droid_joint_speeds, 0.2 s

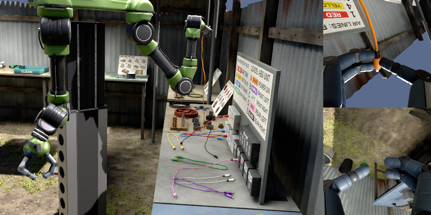R joints 26 -16 124 -34 -83 -104, 369 -418 194, 26 -4 -97, 17 99 0, 24, tips 0 -21 130, 12 20 130, -12 20 130. L joints 73 36 141 -59 -85 -125, 76 724 735, -14 93 -33, -86 4 50, 6, tips 0 12 129, 12 -12 130, -12 -11 130. Torso joints 821. Base. Camera 1520 -829 766, -74 63 -24, 64 77 5

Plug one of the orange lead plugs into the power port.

[0.00, 0.00, 0.00, 0.00, 0.00, 0.00, 0.81, 0.000, 0.000, 0.000, 0.000, 0.000, 0.000, 0.000, 0.000, 0.000, 0.00, 0.00, 0.00, 0.00, 0.00, 0.00, 1.00, 0.000, 0.000, 0.000, 0.000, 0.000, 0.000, 0.000, 0.000, 0.000, 0.000, 0.000, 0.000, 0.00]
